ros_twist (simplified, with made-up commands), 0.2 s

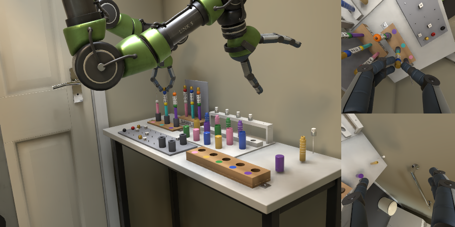R 578 -348 300, 78 -24 -58, 47 -39 79, 126, tips 0 -75 146, 12 74 147, -12 74 147. L 651 293 168, 1 -1 -100, -77 64 -1, 12, tips 0 15 146, 12 -14 147, -12 -14 147. Base. Camera -174 -952 416, 55 80 -24, 81 -58 -7

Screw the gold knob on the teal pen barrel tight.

right_twist: {linear: {x: 0.000, y: 0.000, z: 0.000}, angular: {x: 0.00, y: 0.00, z: 0.00}}
right_gripper: {position: 0.126}
right_thumb: {thumb_x: 0.000, thumb_y: 0.000, thumb_z: 0.000}
right_index: {index_x: 0.000, index_y: 0.000, index_z: 0.000}
right_middle: {middle_x: 0.000, middle_y: 0.000, middle_z: 0.000}
left_twist: {linear: {x: 0.000, y: 0.002, z: -0.003}, angular: {x: 0.00, y: 0.00, z: 0.10}}
left_gripper: {position: 0.012}
left_thumb: {thumb_x: 0.000, thumb_y: 0.000, thumb_z: 0.000}
left_index: {index_x: 0.000, index_y: 0.000, index_z: 0.000}
left_middle: {middle_x: 0.000, middle_y: -0.005, middle_z: 0.002}
cmd_vel: {linear: {x: 0.000, y: 0.000}, angular: {z: 0.00}}
